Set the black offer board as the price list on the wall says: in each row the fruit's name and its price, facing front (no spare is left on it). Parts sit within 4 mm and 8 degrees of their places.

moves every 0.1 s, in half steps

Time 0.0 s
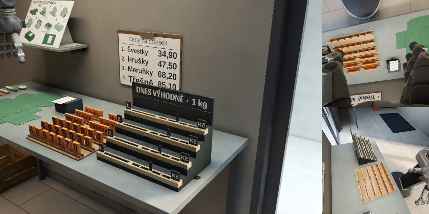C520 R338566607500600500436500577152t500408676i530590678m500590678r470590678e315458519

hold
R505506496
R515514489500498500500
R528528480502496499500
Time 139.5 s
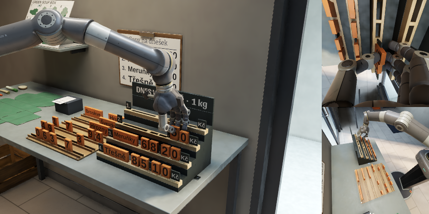C520 R510622530517597518558476578008t500499670i530539678m500530679r470537678e405528535

R498516501
R498510501
hold
hold
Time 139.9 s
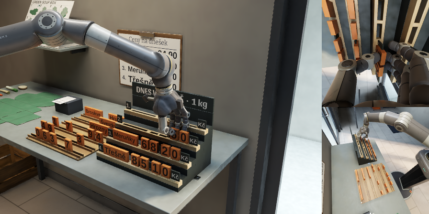C520 R510624530517597518557476578008t500500669i530539678m500530679r470537678e405528535

Rt500493503m500503500
hold
Rt500493504
Rm500503500
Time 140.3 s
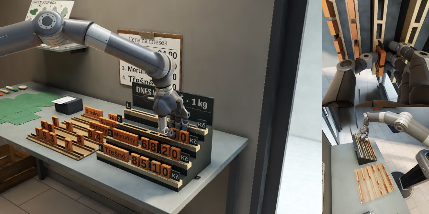C520 R510624530517597518558476578016t500494672i530539678m500533679r470537678e405528535

Rt500499501
hold
Rm500502499
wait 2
R500484500m500501500e495496509
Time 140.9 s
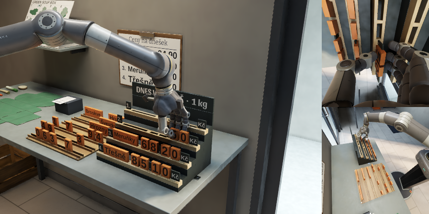C520 R510624530517597518558476578020t500493673i530539678m500536678r470537678e405528535

R496468502
R479462507
R460466510
R435478517
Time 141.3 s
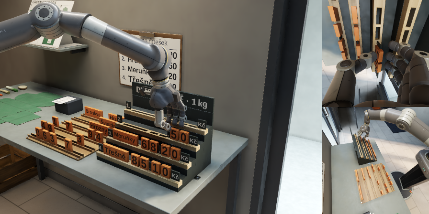C520 R506617531517597518557475578021t500493673i530539678m500536678r470537678e402520539

R413492522499500503500
R403506528
R400514527498498505500
R401518524e452450533
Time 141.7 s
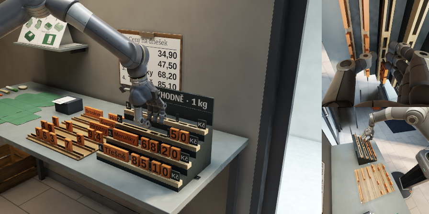C520 R485617537516597518557476578021t500493673i530539678m500536678r470537678e390504547

R403520523500500504500e453456531
R402522526500500504500
R402522526498500505500
R402522526498500505500
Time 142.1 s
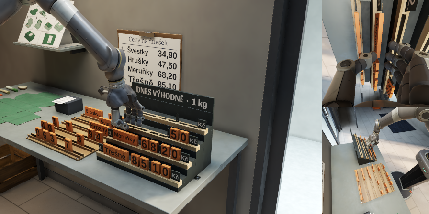C520 R466621541515597518558477578021t500493673i530539678m500536678r470537678e379493552

R403522528
R402522526500498504500
R404522525498498505500e460474514
R404522525498500505500e461478516
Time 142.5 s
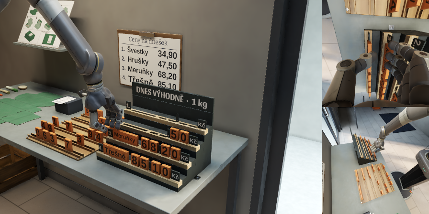C520 R441627548512598517558479579021t500493673i530539678m500536678r470537678e370486555

R402522526500500504500e464478508
R402522526500498504500
R404522525
R404524525500500504500
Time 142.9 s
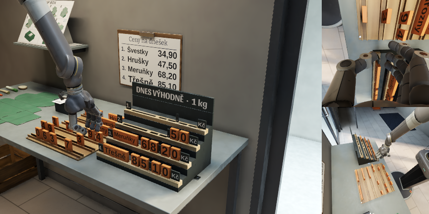C520 R420632553510598517558481579021t500493673i530539678m500536678r470537678e362481555

R404524527
R416522523
R431520517499500503500e489496505
R458522509e501506511
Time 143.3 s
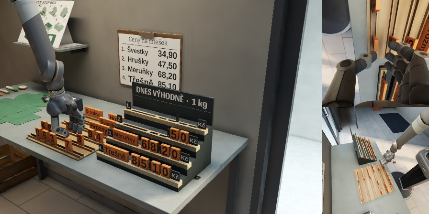C520 R401637558508598516558482579021t500493673i530539678m500536678r470537678e358478555

R480524505
R495516503
hold
hold
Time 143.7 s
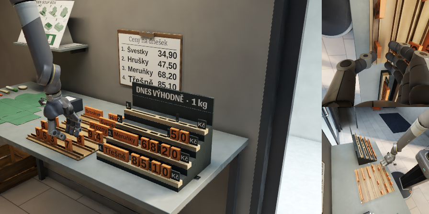C520 R398640559507598516558483579021t500493673i530539678m500536678r470537678e360480556

hold
R502512499
R501524497
R502530499
